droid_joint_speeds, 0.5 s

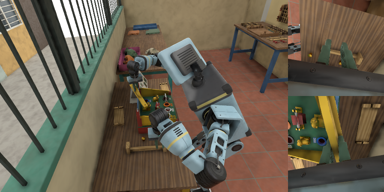R joints 140 40 -92 91 -74 101 -57, 533 -226 308, 1 -1 -100, 94 33 1, 12. L joints 129 67 -72 119 -72 112 -34, 400 331 301, 0 0 -100, 100 0 0, 22. Torso joints 378. Base. Camera 441 932 1065, 2 -81 -58, -100 3 -8

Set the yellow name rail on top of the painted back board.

[0.04, 0.09, -0.10, 0.07, 0.01, -0.06, 0.54, 1.00, 0.00, 0.00, 0.00, 0.00, 0.00, 0.00, 0.00, 0.80, 0.001, 0.000, 0.000, 0.000]
